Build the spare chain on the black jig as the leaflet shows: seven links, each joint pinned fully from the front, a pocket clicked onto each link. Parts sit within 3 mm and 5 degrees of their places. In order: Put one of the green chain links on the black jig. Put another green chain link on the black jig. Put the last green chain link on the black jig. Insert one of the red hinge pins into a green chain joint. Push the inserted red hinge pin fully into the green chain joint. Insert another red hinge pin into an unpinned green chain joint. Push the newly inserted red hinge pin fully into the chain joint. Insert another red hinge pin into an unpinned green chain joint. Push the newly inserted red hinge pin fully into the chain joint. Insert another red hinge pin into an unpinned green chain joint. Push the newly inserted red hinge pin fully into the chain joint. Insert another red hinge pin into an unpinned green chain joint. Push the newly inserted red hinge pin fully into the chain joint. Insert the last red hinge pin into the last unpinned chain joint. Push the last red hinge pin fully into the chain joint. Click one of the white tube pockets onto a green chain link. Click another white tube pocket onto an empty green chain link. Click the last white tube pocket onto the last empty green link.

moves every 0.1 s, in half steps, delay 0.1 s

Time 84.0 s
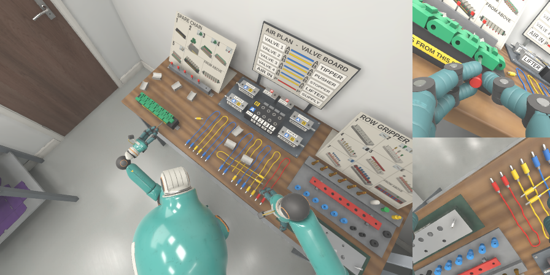C568 R549704253500600500465500594126t500425646i512574647m488574647e576672188 L412747356561507579571450450001t500508645i512492646m488489646e427779266

hold
L502500500
hold
L503500503
L505500505
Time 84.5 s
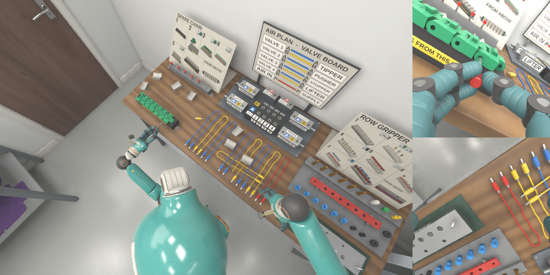C568 R549704253500600500465500594126t500425646i512574647m488574647e576672188 L413747356561507579571450450001t500508645i512492646m488489646e427779266

L505500505
L505500505
hold
hold
